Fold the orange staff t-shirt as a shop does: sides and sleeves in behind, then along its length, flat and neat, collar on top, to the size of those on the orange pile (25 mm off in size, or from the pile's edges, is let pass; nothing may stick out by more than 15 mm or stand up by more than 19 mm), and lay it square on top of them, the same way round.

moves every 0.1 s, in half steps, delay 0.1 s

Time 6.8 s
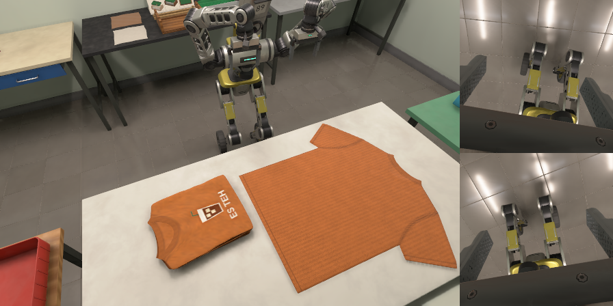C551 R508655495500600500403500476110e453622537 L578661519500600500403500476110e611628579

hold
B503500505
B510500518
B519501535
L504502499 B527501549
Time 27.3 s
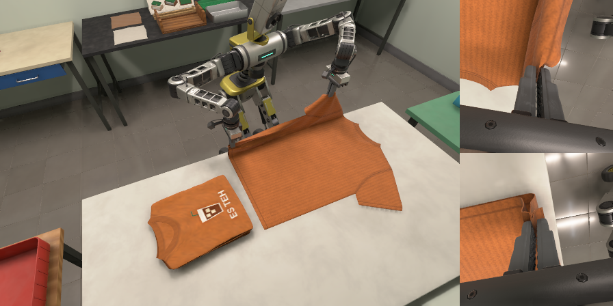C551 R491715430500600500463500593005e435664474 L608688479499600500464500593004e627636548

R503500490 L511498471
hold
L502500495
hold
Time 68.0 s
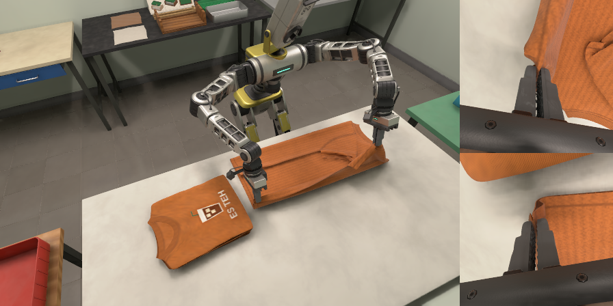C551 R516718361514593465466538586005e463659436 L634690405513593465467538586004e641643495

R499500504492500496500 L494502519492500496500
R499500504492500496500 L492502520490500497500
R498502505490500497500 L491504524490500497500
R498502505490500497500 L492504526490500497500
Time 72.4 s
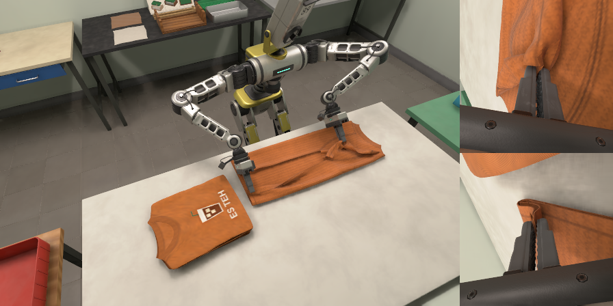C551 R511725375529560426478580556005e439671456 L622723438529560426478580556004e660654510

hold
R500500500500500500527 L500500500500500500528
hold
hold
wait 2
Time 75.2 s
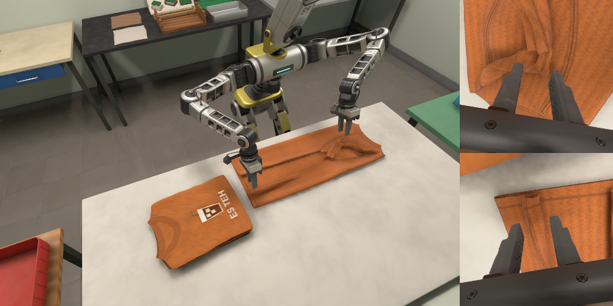C551 R512717379510596474465528589032e453660442 L620712442511596473465530589032e656641513

R506500494520500508500 L502496493520500508500
R506500494517500507500 L504498492518500509500
R506498492515500507500 L504498494517500507500
R504500492515500506500 L504496494516500505500
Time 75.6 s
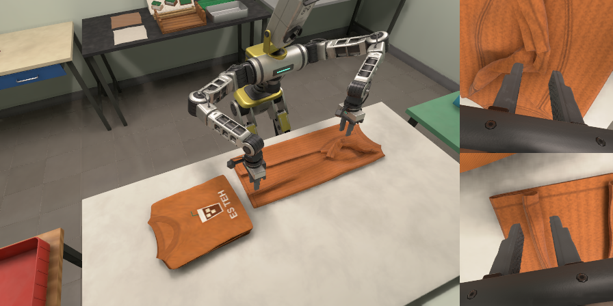C551 R513717377504599490464511593032e463658435 L621711441503599489464511593032e654644507

R504500494513500506500 L502498493514500504500
R504500494512500504500 L502500495512500504500
R504500494508500504500 L501498497508500504500
R501500497
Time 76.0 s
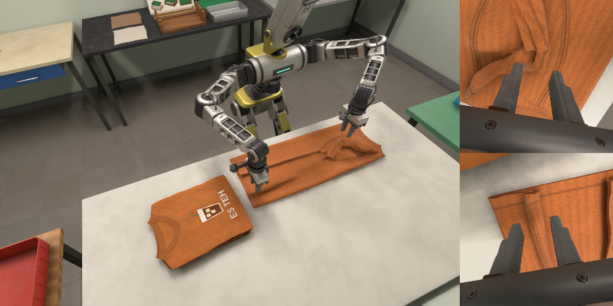C551 R514717376500600500463500593032e470658432 L621710439500600500464500593032e652645504

L500500500
hold
R500500500500502500493 L500502500500500500504
R502502495 L501502502
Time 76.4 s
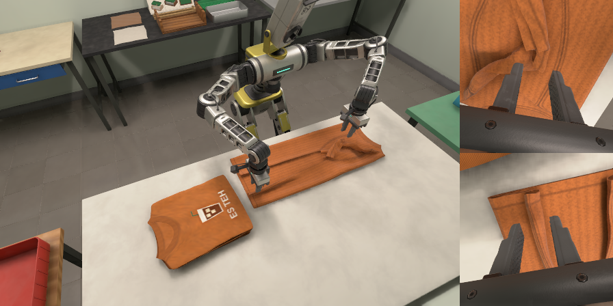C551 R515717376500600500463500593032e470658432 L621710439500600500464500593032e652645504

R507504489500500500493 L503504503
R509506484 L506506504
R511508482500500500496 L506508506e502496506
R511510482 L506508506
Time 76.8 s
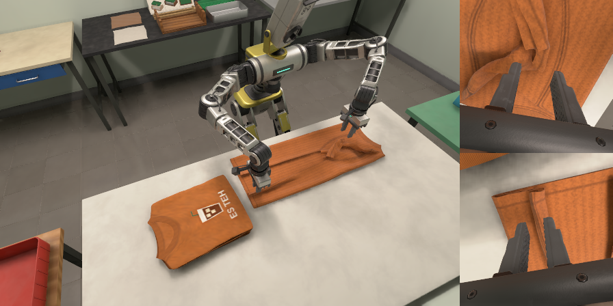C551 R516718374500600500464500593018e472658431 L622711440500600500464500593036e653645504

R509512482 L506508506
R509514484 L507510508
R509516489 L507510508
R506520492 L506510506
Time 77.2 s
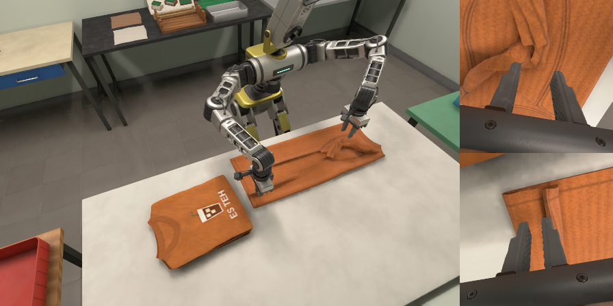C551 R518721370500600501464499593014e478660429 L624713442500600500464500593036e654646506

R501522496 L506512506
R500528500e500506500 L506514506
R499530503e498504501 L504514505
R498522507 L503516501
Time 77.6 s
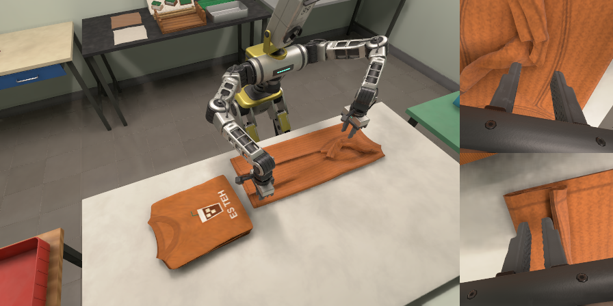C551 R518725369500600500464500593014e479662428 L625716443500600500464500593036e655646507

R494510513 L503516501
R491500522 L501514502
R489498529 L500514500
R489500529 L500516500
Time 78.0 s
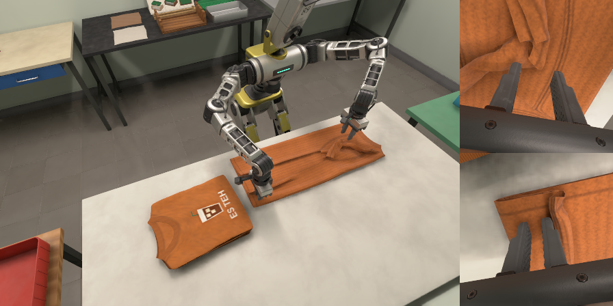C551 R517728372500600500464500593014e476662429 L625719443500600500464500593036e656648507

R488502527 L500516500
R490502527 L500514500
R490502525 L500514500
R491504522 L500514500
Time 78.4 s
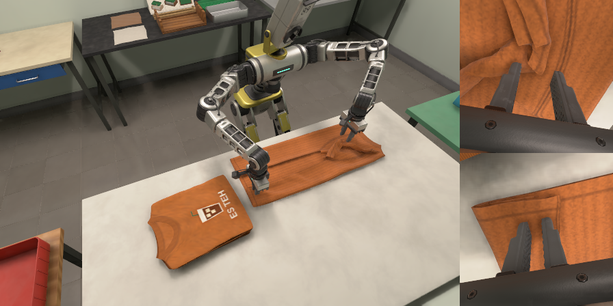C551 R515728378500600500464500593014e469661432 L625722443500600500464500593036e656650506

R492502520 L500514500
R492500520 L500512500
R494500519 L500510500
R493502515 L500510500
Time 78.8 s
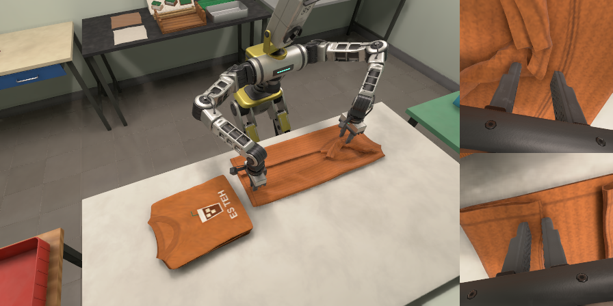C551 R513729383500600500464500593014e464661434 L625725443500600500464500593036e656651506

R494502513 L500510500
R497500510
L500502500
hold
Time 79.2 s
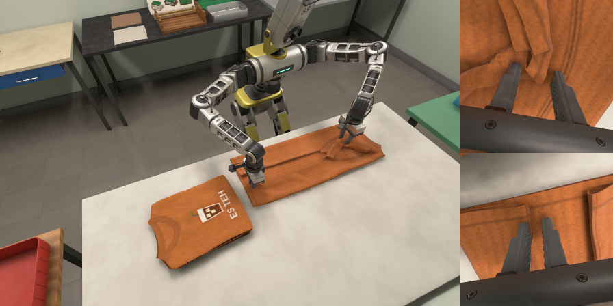C551 R512729386500600500464500593014e462662436 L625727443500600500464500593036e656652506

hold
L498500501500500500497
hold
L500500500500500500497
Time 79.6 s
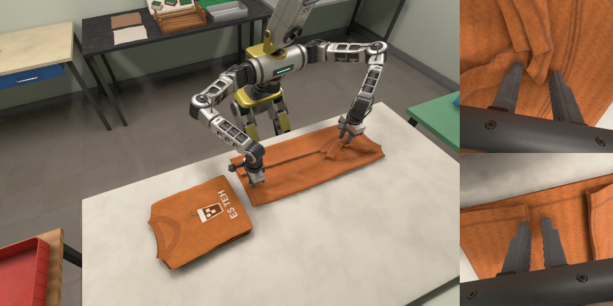C551 R512729386500600500464500593014e462662436 L625727443500600500464500593033e656652506

hold
L500500500500500500497
hold
L500500500500500500497
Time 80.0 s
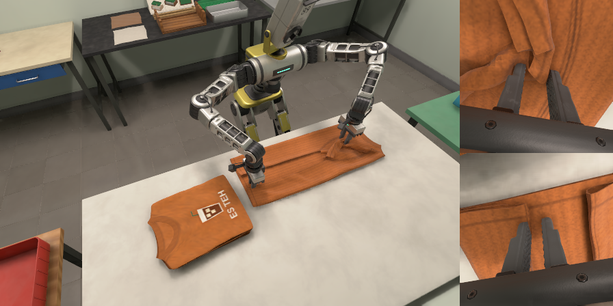C551 R512729386500600500464500593014e462662436 L625727443500600500464500593026e656652506

hold
L500500500500500500497
hold
L500500500500500500497
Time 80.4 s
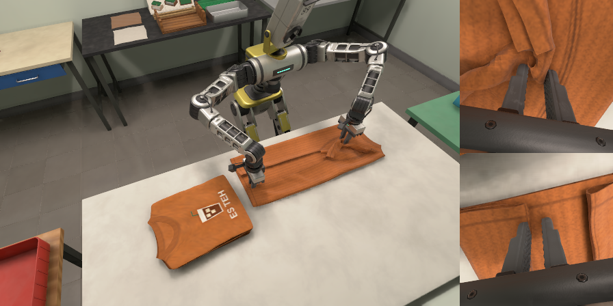C551 R512729386500600500464500593014e462662436 L625727443500600500464500593020e656652506

hold
L500500500500500500497
hold
L500500500500500500497
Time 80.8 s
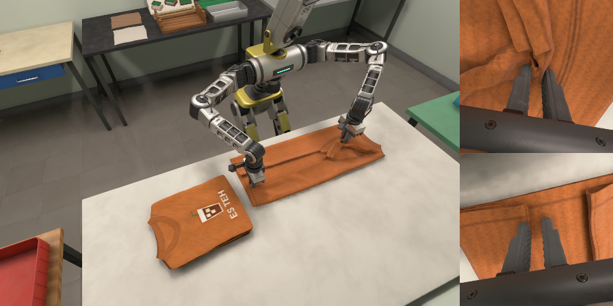C551 R512729386500600500464500593014e462662436 L625727443500600500464500593014e656652506

hold
L500500500500500500497
hold
L500500500500500500497
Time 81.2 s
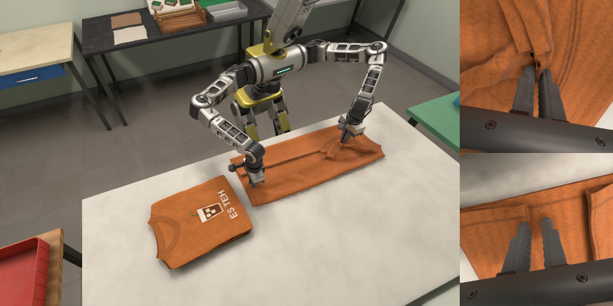C551 R512729386500600500464500593014e462662436 L625727443500600500464500593007e656652506

hold
hold
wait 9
R499494503 L499496503497500499500e499488504
R500486506 L497494503492500496500
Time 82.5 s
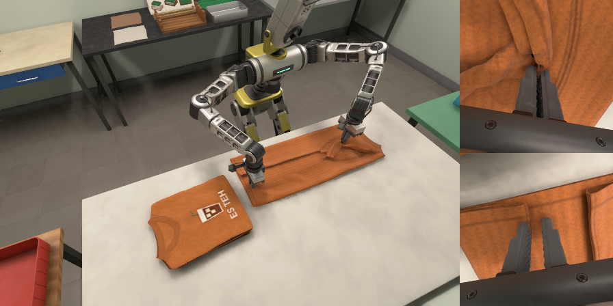C551 R512729386500600500464500593014e462662436 L625727443500600500464500593003e656652506

R501480510 L498490505490498495500
R499480511 L500490506488500496500
R498482513 L498490507485500494500
R497486516 L496490508485500494500
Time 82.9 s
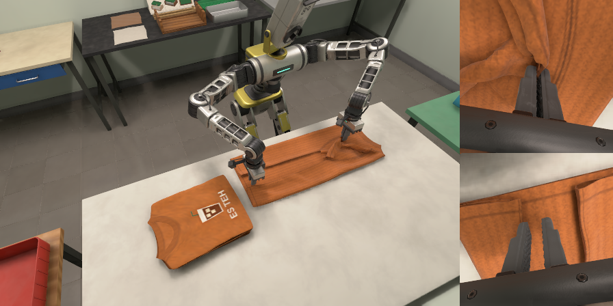C551 R512725388500600500464500593014e460660437 L625725445503600492464509593003e657649508

R496492520 L494492508485500494500
R494498525 L494494508483500493500
R491500530 L494496508481500494500
R491500535 L494496508481500494500
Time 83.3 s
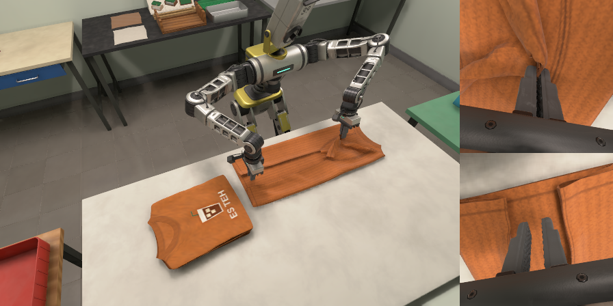C551 R511723394500600500464500593014e456661440 L623723447508597477465524590003e659646514

R491500535 L495498510480500492500
R490500533 L495500510480500492500e503488514
R491500529 L493500509482500491500
R491502524 L493498509483500493500
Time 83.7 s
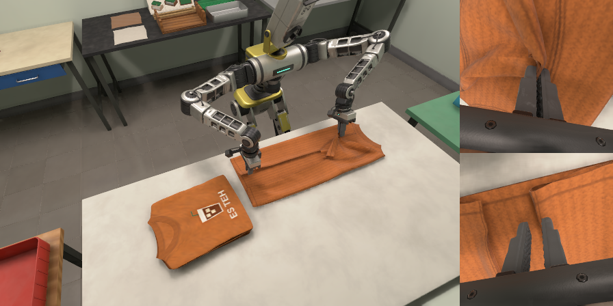C551 R509723400500600500464500593014e452661443 L622723448513593465466537586003e660645516

R493504517 L494500508483500493500
R496508512 L497500510483500493500
R498516507 L494500508485500494500
R498522505 L494500506487500494500
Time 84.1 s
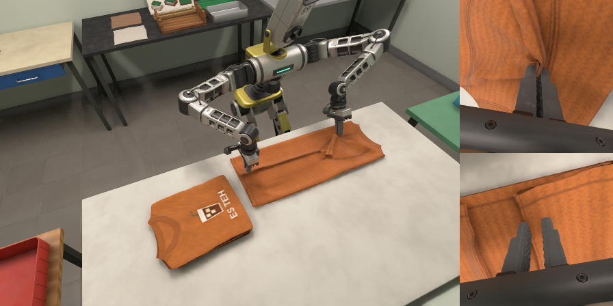C551 R508725404500600500464500593014e449662445 L621723450518587453468550581003e661645518

R499522503 L496500506490500495500
R499520503 L496500506490500497500
hold
R500504500
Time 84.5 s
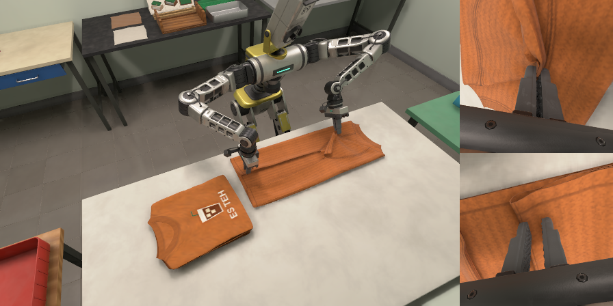C551 R507729404499600500464500593014e449664445 L620723452521582447470557576003e662646518

hold
hold
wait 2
R500490500 L500500500499500498513
R500482500 L499498503
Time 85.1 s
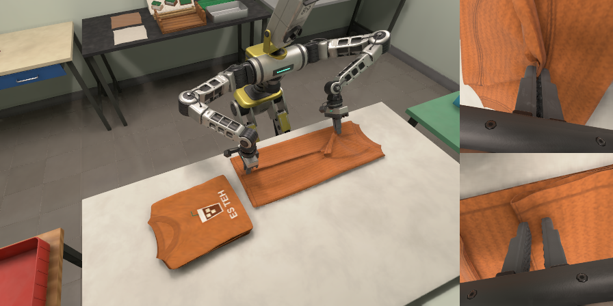C551 R507729404500600500464499593014e449664445 L620723452521582447470557576003e662646518

R500476500e501486502 L495488510500500500500
R500474500 L494478515501500502500
R500472500 L498476511508500504500
R500472500500498500500 L499478504515500506500
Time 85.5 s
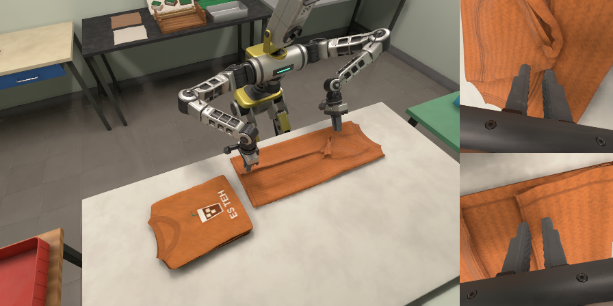C551 R507724404500600500464500593014e449662445 L619720454520583447470556577016e662645520

R500472500500496500500 L497480499519500506500e488474502
R501472504500496500500 L498480494520500508500
R502472506500496500500 L499482490522500509500
R505472507500494500500 L499486490522500509500
